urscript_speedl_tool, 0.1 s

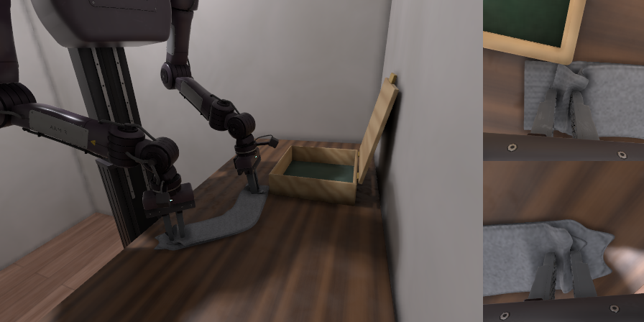R -192 387 511, 0 100 0, -95 0 -30, 16. L 14 386 716, 13 99 -4, -29 0 -96, 16. Base. Camera 403, -3 37 93, 100 8 0

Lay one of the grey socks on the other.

speedl(in_tool([0.000, 0.014, 0.003, 0.00, 0.00, 0.00]), a=5) # right
rq_move(191) # right
speedl(in_tool([-0.001, -0.016, 0.003, 0.00, 0.00, 0.00]), a=5) # left
rq_move(189) # left
set_base([0.000, 0.000, 0.00])
